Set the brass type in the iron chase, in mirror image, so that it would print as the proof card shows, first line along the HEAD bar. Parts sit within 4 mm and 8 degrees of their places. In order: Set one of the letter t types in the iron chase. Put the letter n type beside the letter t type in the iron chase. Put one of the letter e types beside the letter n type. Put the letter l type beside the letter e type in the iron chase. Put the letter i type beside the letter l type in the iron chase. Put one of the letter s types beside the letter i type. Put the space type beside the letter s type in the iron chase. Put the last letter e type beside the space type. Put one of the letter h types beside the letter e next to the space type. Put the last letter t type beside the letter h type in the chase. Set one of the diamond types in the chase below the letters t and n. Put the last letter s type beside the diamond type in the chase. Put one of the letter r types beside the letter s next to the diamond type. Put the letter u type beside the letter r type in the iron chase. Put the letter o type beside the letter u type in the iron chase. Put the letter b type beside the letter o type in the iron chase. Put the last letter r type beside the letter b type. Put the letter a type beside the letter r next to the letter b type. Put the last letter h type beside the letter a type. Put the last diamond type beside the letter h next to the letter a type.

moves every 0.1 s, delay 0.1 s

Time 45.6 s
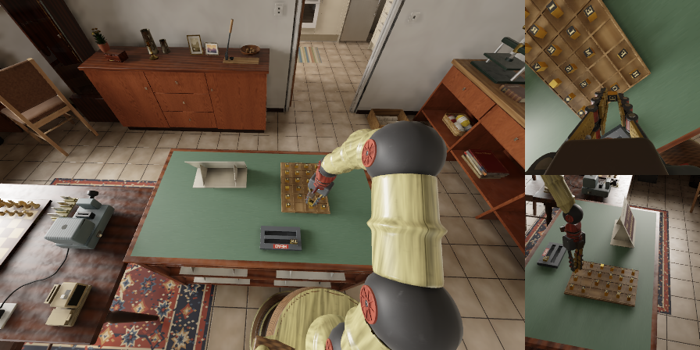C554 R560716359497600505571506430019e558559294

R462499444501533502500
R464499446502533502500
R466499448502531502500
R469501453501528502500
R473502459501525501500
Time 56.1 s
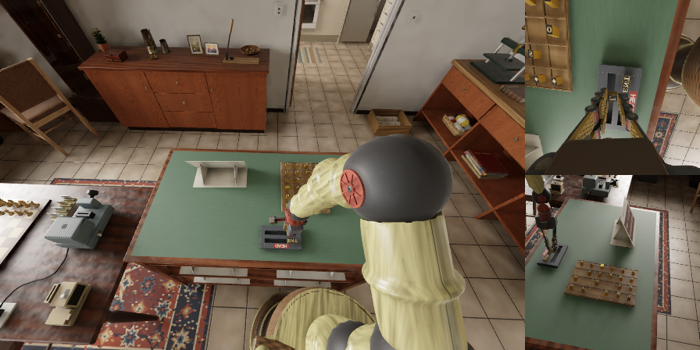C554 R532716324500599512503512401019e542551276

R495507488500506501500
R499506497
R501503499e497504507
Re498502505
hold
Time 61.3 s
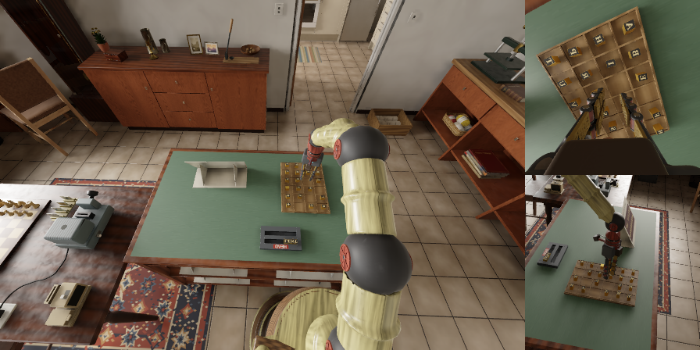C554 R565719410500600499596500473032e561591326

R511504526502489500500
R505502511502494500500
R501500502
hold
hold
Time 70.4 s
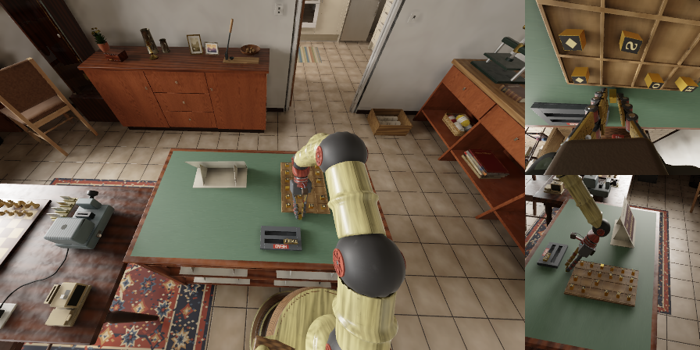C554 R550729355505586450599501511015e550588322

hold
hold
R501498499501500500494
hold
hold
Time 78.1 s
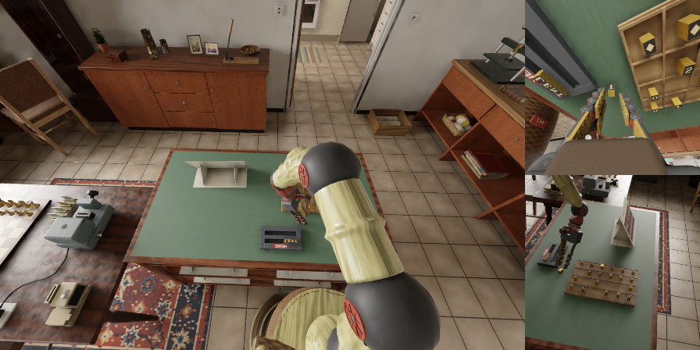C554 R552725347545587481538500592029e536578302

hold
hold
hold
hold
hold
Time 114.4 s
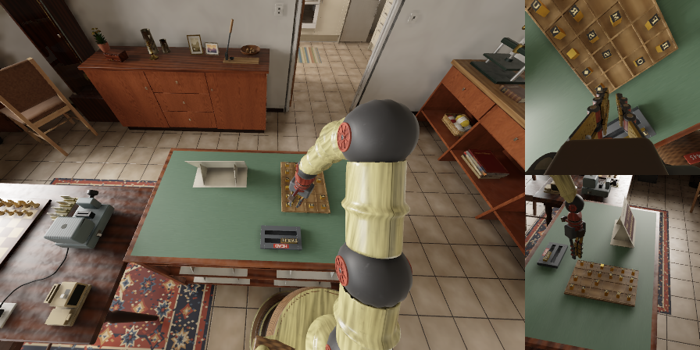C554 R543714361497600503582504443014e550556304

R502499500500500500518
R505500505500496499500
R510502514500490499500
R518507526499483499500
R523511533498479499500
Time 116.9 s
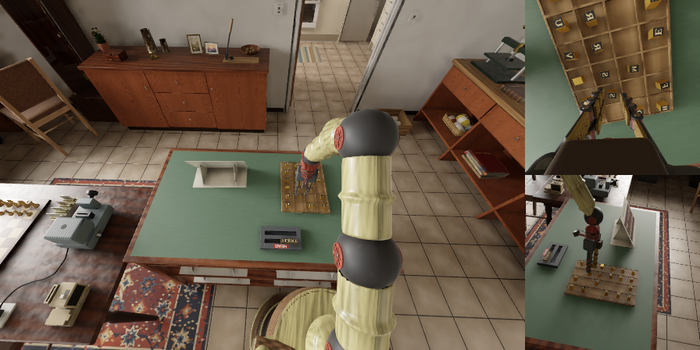C554 R554721381500600500598500479032e554569316

hold
hold
R500504498
R500509498
R501511498
R501507499
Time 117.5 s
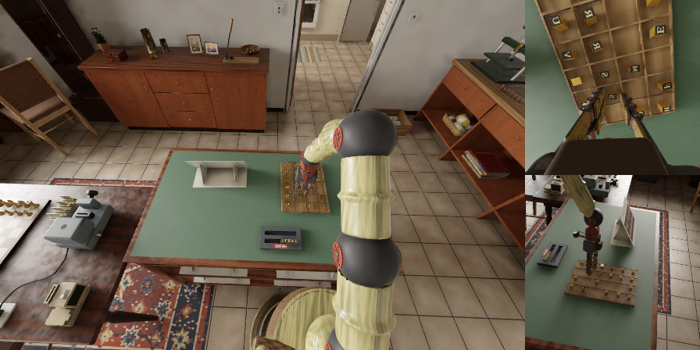C554 R553724381500600500598500479032e554571317

R501503499
hold
hold
R500498499500501500482
hold
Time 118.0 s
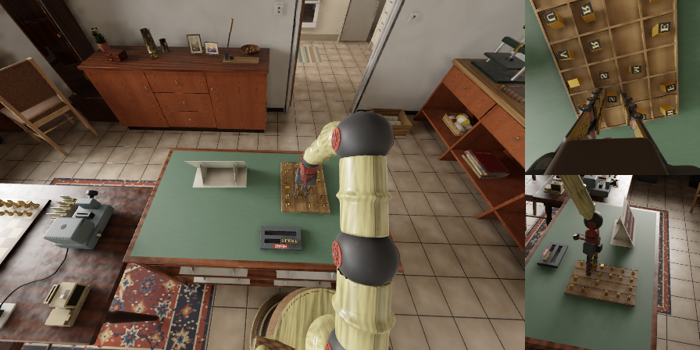C554 R554726381500600500598500478032e554572318

hold
hold
hold
hold
hold
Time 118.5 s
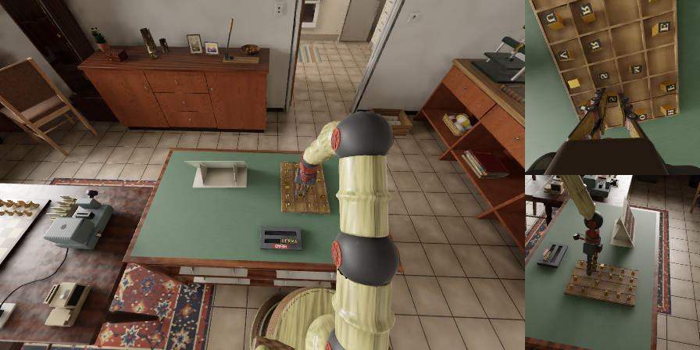C554 R554726381500600500598500478019e554572318

R501498499500500500494
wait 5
R500490498
R500481498
R498473495501503501500
R495473487500508501500
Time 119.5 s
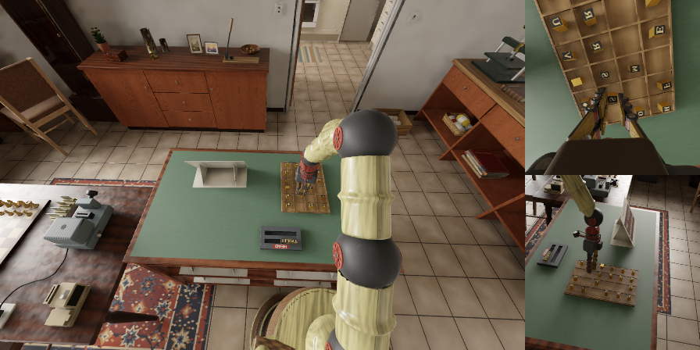C554 R553719380500600500597500476019e554568314

R487480471500518502500
R478490456501527502500
R472496446502534502500
R471498442501537503500
R471499441501538504500
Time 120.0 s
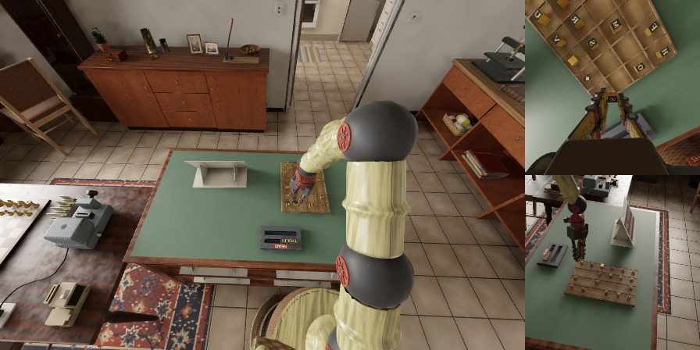C554 R541715357497600504573505431019e549555301

R472500443502537503500
R476500449502533502500
R479499455502528502500
R481499460501526502500
R483500466501522501500
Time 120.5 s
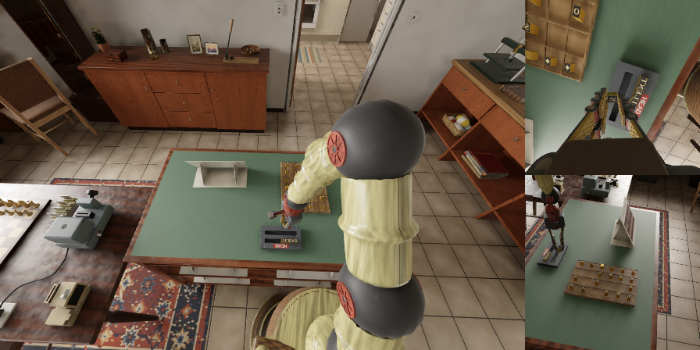C554 R529715332498599510522511403019e540548290

R486502471501518500500
R488502475501516500500
R492505482501512501500
R496507490501506501500
R500506495
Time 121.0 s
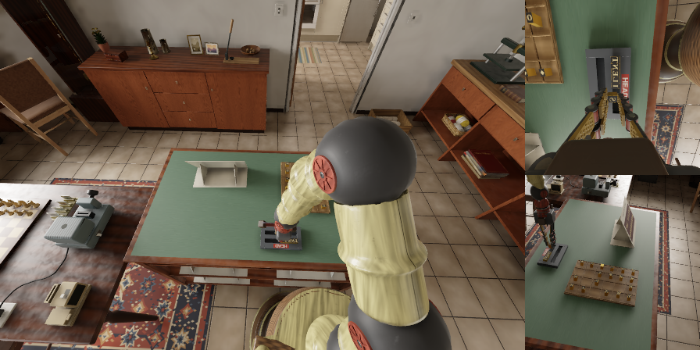C554 R523718322500599513498513401019e535550284

R501503498499501500500
hold
R500499498500500500500
R500498498
hold
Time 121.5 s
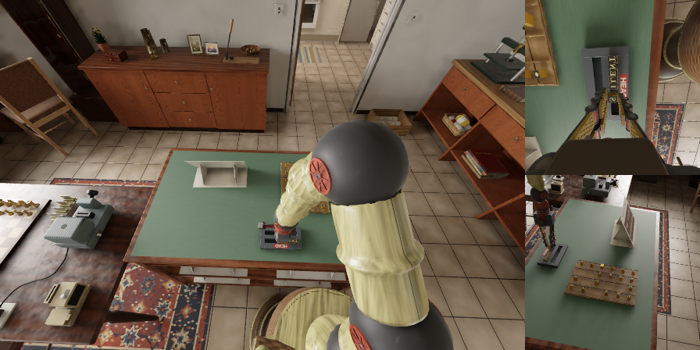C554 R523719321500599512497512401019e534550284

R501499499
R501502499
R501504499
R501504498
R501503498
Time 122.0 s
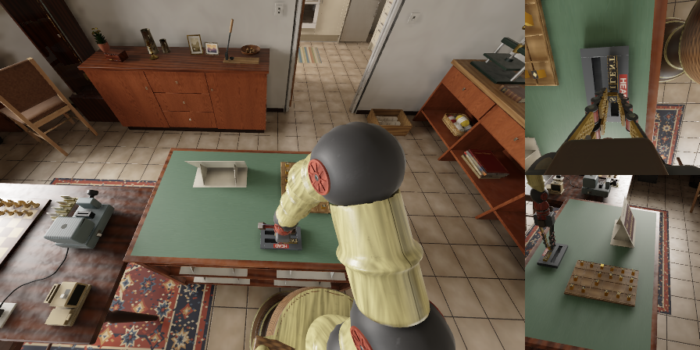C554 R523721321500599512497512401019e534552284

R501503499
R501504499
R500504499
R500503499
R501501497500500500500
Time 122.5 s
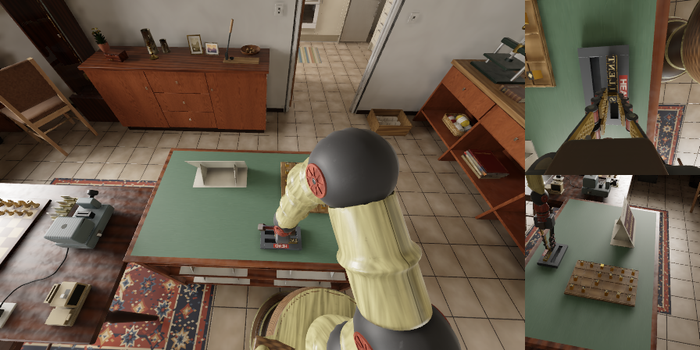C554 R523724321500599512497512401019e534555285

R502500498499500500500
R502499499496500500500
R501500501495500500500
R502503501495500500500
R503503501495500500500
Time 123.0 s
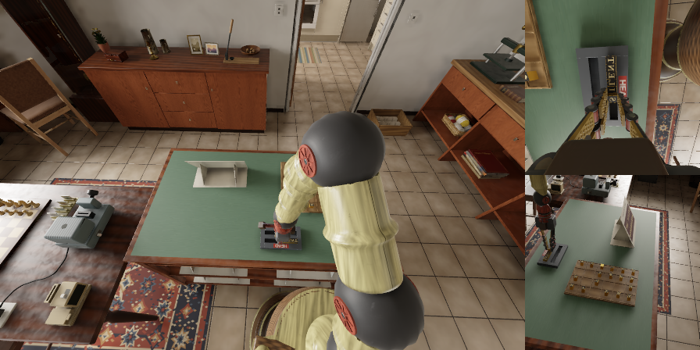C554 R524724321501600505497505400019e532554294

R502501501495500501500
R501499500497500501500
hold
hold
R500499499500500500510
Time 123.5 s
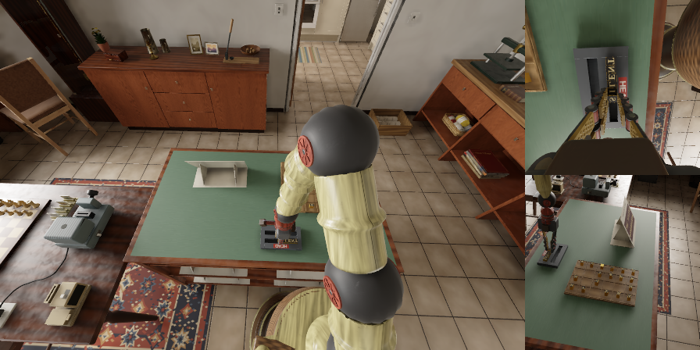C554 R524725321500600500497500400019e533555297

R501499499500500500507
hold
R501498499
hold
hold
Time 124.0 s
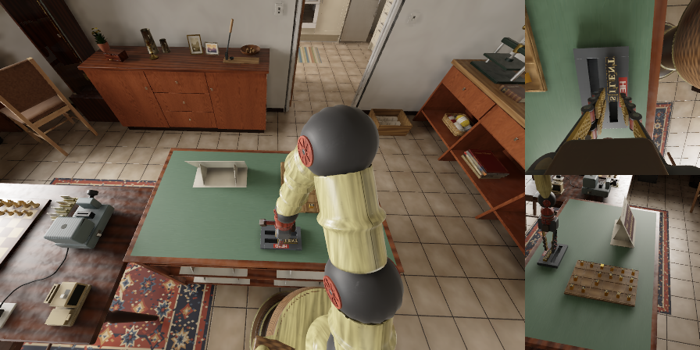C554 R524725321500600500497500400027e532555298

hold
hold
R501491499500500500505
R501483501500499500500
R503479511500493500500
R505482522500485500500
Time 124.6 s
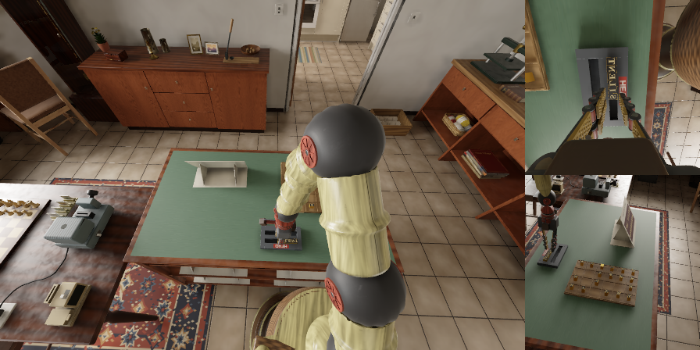C554 R524721322500600500499500400029e535551294

R508489540500475500500
R511496552500466500500
R512499559500462500500
R513500560500461500500
R513500559501461500500
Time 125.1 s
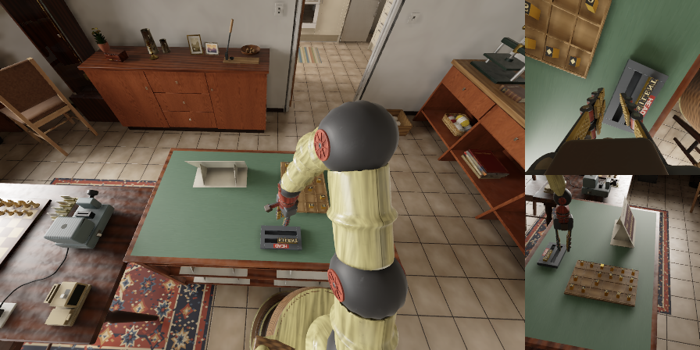C554 R529718348499600499552500415032e540557302

R512499559501461500500
R512499559501461500500
R513500558501461500500
R512501556502463500500
R511501550502467500500
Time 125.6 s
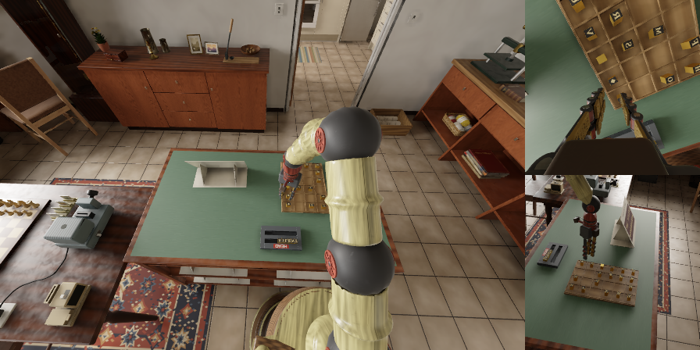C554 R535718380499600499596500472032e545569315

R508503535501477500500
R504504519501487500500
R501503506
R501501500
R501499498501500500500
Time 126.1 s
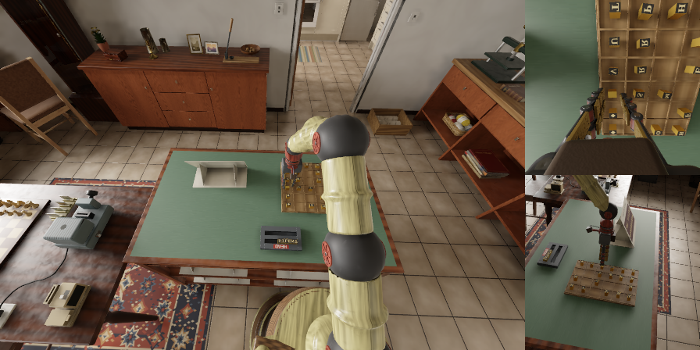C554 R537721393500600499600500501032e546576320

hold
hold
hold
R500506499500499500500
R500512499501497500500
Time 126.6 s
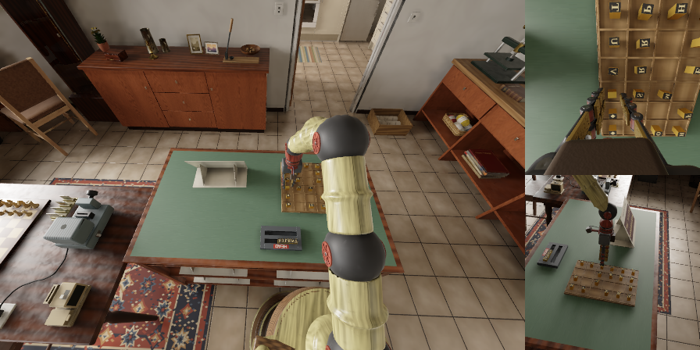C554 R537722394500600500600500502032e546577321

R500513499
R501508499
R501503498500500500500
hold
R500498499500500500483
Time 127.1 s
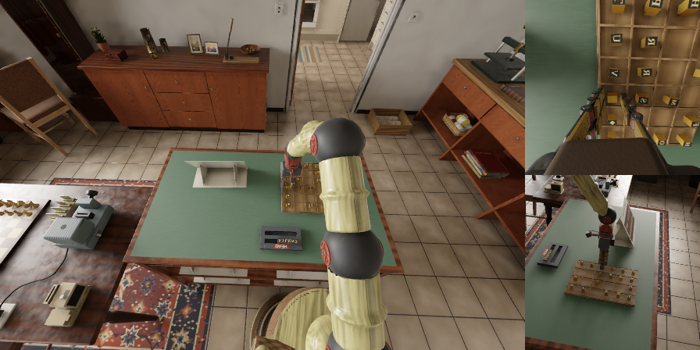C554 R537727393500600500600500504032e545580322

hold
hold
R501498499
hold
hold
hold
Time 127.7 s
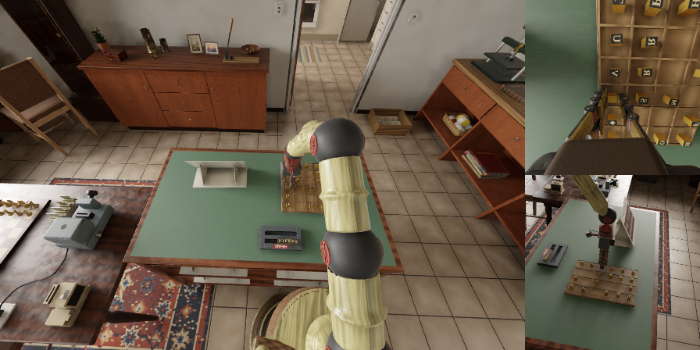C554 R537727393500600500600500504020e545580323

hold
R501498499500500500494
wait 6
R500490499
R500481498
R499472495500502500500
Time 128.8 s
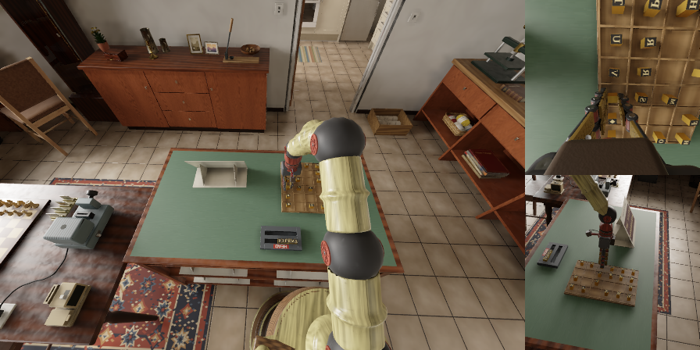C554 R537723393500600500600500504019e545577321

R498471488500506500500
R494477473500517501500
R490487456500528502500
R486495443501535503500
R484497438501539503500
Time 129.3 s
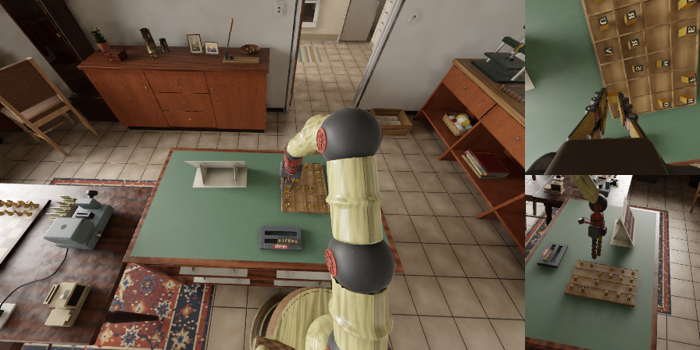C554 R533714376498600502594503466019e544563309

R485499436500540503500
R485499436501540503500
R485500436501541503500
R485499438502539502500
R488499448501532502500
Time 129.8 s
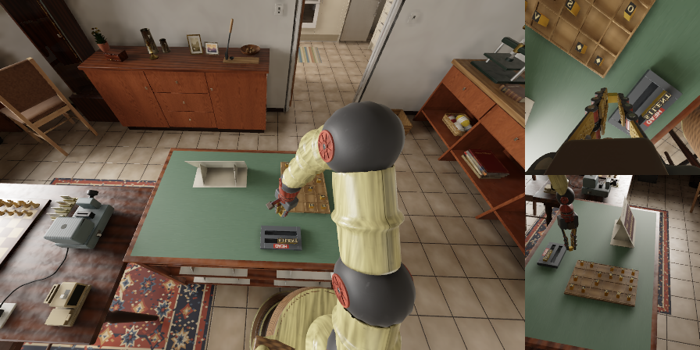C554 R525715343497600509546509412019e538551294

R490499459501526501500
R492500466501523501500
R492501467501521501500
R493503469501520501500
R495506475500516500500
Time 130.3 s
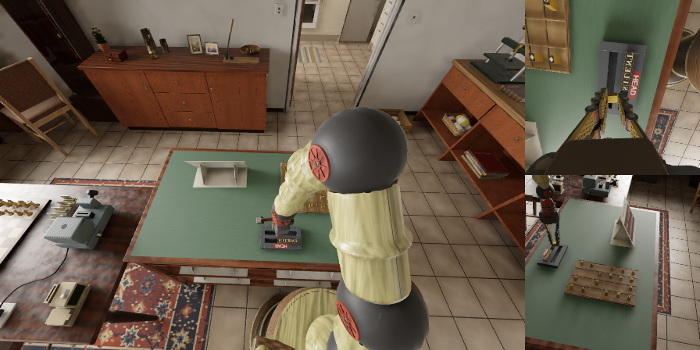C554 R520716324500599512505512401019e533548285

R498509486500508500500
R500508495
R500505499
hold
hold
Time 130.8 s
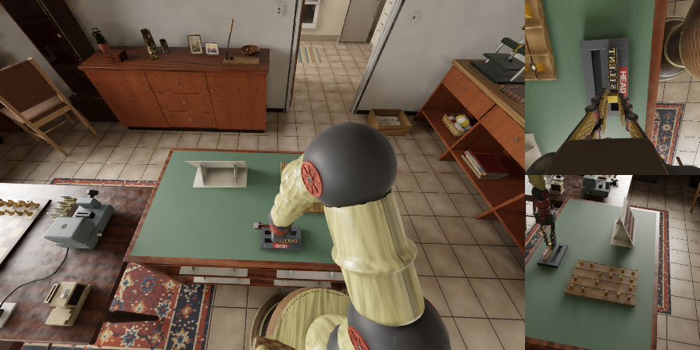C554 R519720321501599512498512401019e532552284

hold
hold
R501499499
hold
hold
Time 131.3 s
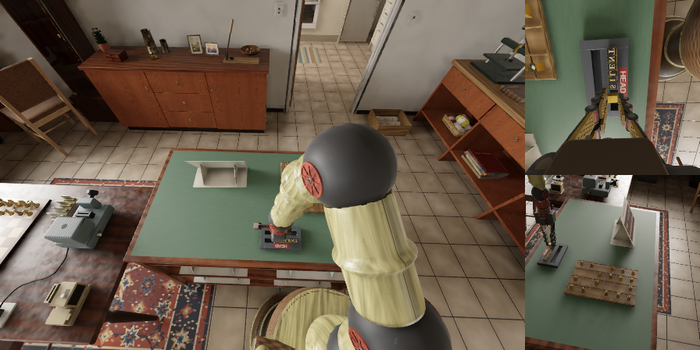C554 R519720321500599512498512401019e532552284

R501499499
R501502499
R501504499
R501505498
R500504499501501500500
R500503499
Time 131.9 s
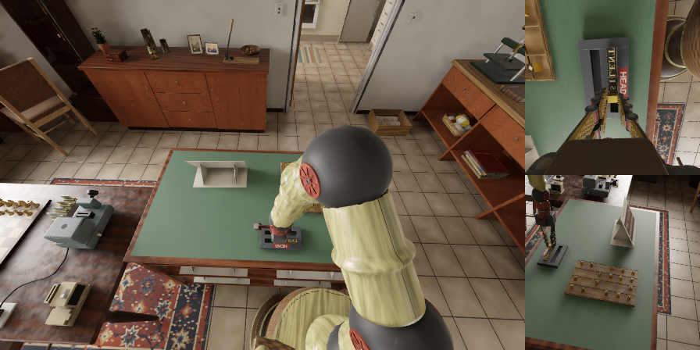C554 R520722321501599512498512401019e532554284

R501503498
R501503498
R501503498
R502501498499500500500
R502500498497500500500
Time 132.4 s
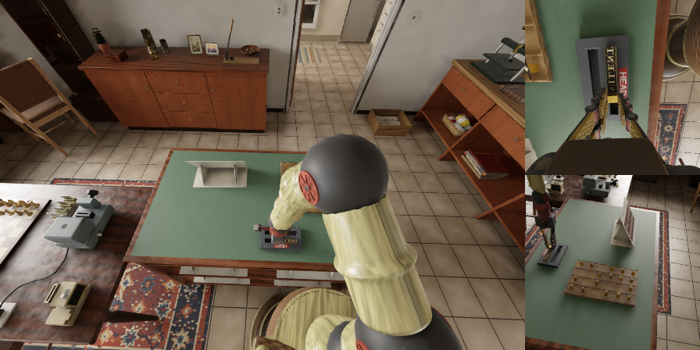C554 R519725321501599512497512401019e531556285

R501499500495500500500
R501500501494500500500
R503501501494500500500
R503500501495500501500
R501498500497500501500
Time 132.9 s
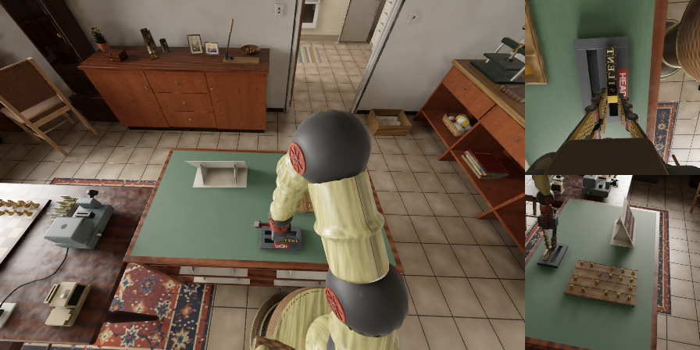C554 R521725321501600502497502400019e530555296

hold
hold
hold
hold
R501499500500500500510
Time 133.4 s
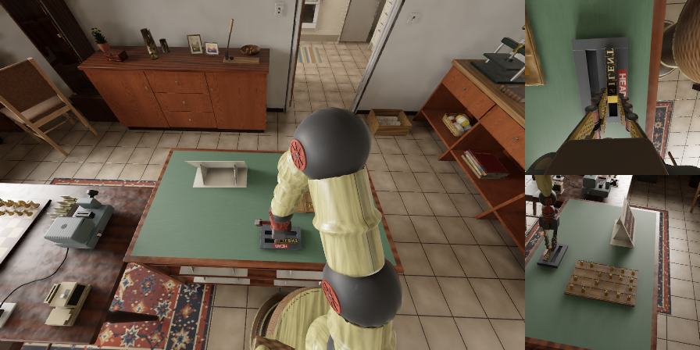C554 R520725321500600500497500400019e530555297

R501499499500500500508
hold
hold
hold
hold
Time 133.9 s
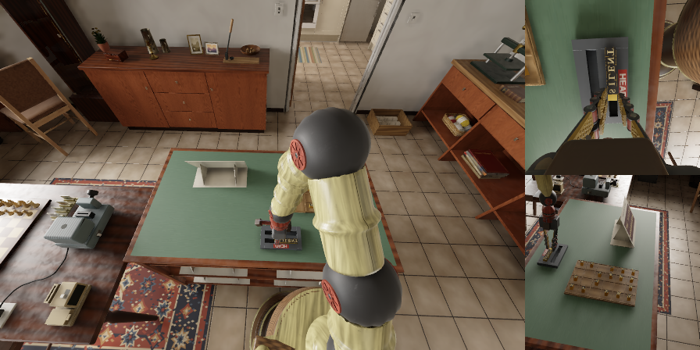C554 R520725321500600500497500400028e530555297

hold
hold
R501491499500500500504
R502483501500499500500
R508479509500495500500
R516481519500490500500
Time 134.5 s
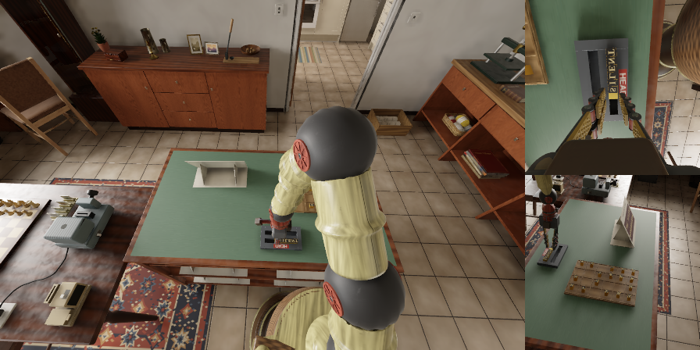C554 R521721322500600500499500400027e533551293

R526488533500484500500
R534496543500479500500
R538500548499476500500
R538500549500475500500
R538500548501475499500
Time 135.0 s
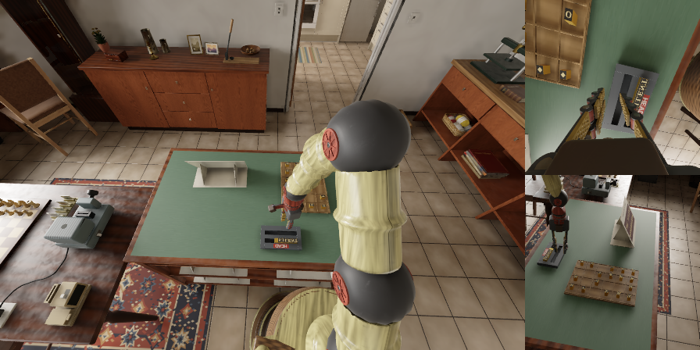C554 R536717343499600499534500406032e545554300

R539499548501475499500
R539499549501475499500
R539500550501475499500
R538500549501475499500
R538500549501475500500
